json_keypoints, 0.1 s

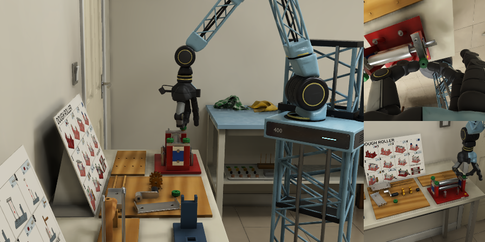R 373 -373 995, 1 0 -100, -93 -37 0, 16, tips 0 -23 159, 30 95 176, 0 16 161, -30 95 176. Base. Camera 1805 713 1404, -78 -59 -21, -61 79 2
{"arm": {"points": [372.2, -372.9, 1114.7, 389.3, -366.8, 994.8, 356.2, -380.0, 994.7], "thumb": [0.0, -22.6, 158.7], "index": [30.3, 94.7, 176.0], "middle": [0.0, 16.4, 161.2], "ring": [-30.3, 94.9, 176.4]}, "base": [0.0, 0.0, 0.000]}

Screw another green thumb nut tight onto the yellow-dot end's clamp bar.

{"arm": {"points": [371.1, -370.3, 1114.6, 381.9, -371.0, 994.6, 361.1, -371.0, 994.6], "thumb": [0.0, -14.8, 154.4], "index": [30.3, 95.4, 176.1], "middle": [0.0, 0.3, 152.2], "ring": [-30.3, 95.4, 175.7]}, "base": [0.0, 0.0, 0.001]}
